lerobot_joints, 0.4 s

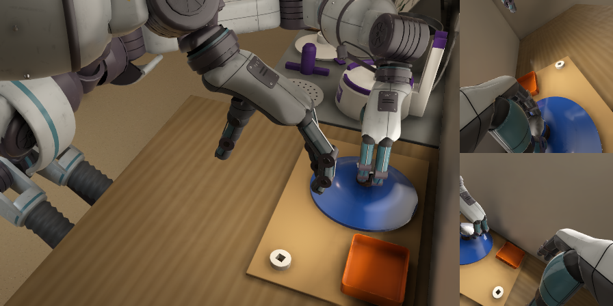R joints 28 133 35 118 107 -60 53, 657 -238 268, 0 0 -100, 100 0 0, 119, tips 21 -14 152, 30 130 154, 6 130 155. L joints 133 38 -80 93 108 -69 -24, 782 29 84, 0 1 -100, -19 98 1, 39, tips 20 -27 153, 30 -86 155, 6 -87 155. Torso joints 228. Base. Camera 786 -699 676, -29 71 -64, 93 38 -1
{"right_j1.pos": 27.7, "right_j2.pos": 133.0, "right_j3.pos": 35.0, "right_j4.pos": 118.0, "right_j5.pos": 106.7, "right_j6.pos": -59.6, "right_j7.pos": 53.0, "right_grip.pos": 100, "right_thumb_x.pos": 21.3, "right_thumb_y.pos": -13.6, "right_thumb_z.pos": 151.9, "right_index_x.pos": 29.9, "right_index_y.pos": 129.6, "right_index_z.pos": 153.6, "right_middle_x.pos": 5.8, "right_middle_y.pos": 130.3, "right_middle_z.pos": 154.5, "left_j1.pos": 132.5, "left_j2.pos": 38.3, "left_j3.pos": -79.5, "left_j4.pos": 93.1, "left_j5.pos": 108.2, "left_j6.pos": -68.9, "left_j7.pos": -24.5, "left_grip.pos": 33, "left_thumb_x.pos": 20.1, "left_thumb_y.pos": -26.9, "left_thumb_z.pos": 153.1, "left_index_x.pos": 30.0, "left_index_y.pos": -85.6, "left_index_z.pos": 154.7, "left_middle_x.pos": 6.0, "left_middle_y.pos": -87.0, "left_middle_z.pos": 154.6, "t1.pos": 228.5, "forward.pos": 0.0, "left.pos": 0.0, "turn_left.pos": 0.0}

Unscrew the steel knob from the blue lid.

{"right_j1.pos": 27.7, "right_j2.pos": 133.1, "right_j3.pos": 35.0, "right_j4.pos": 118.1, "right_j5.pos": 106.7, "right_j6.pos": -59.7, "right_j7.pos": 53.0, "right_grip.pos": 100, "right_thumb_x.pos": 21.2, "right_thumb_y.pos": -13.5, "right_thumb_z.pos": 151.9, "right_index_x.pos": 30.0, "right_index_y.pos": 129.5, "right_index_z.pos": 153.6, "right_middle_x.pos": 5.7, "right_middle_y.pos": 130.2, "right_middle_z.pos": 154.5, "left_j1.pos": 138.4, "left_j2.pos": 41.6, "left_j3.pos": -86.7, "left_j4.pos": 103.7, "left_j5.pos": 88.3, "left_j6.pos": -61.9, "left_j7.pos": 18.6, "left_grip.pos": 20, "left_thumb_x.pos": 25.2, "left_thumb_y.pos": -54.0, "left_thumb_z.pos": 146.0, "left_index_x.pos": 29.7, "left_index_y.pos": -68.1, "left_index_z.pos": 150.0, "left_middle_x.pos": 6.4, "left_middle_y.pos": -76.1, "left_middle_z.pos": 151.4, "t1.pos": 228.2, "forward.pos": -0.1, "left.pos": 0.1, "turn_left.pos": 0.0}
